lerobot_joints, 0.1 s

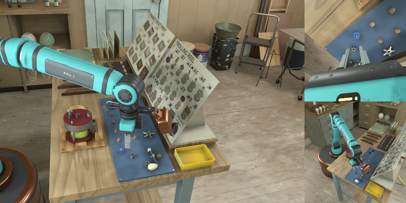R joints 52 17 82 0 80 -10, 534 -609 63, 0 0 -100, 67 74 0, 27. Camera 113 -1252 742, 53 65 -54, 80 -60 6
{"j1.pos": 52.2, "j2.pos": 17.3, "j3.pos": 82.2, "j4.pos": -0.1, "j5.pos": 80.4, "j6.pos": -9.8, "grip.pos": 24}

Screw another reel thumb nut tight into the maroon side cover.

{"j1.pos": 52.6, "j2.pos": 19.2, "j3.pos": 81.0, "j4.pos": -0.1, "j5.pos": 79.7, "j6.pos": -24.7, "grip.pos": 24}
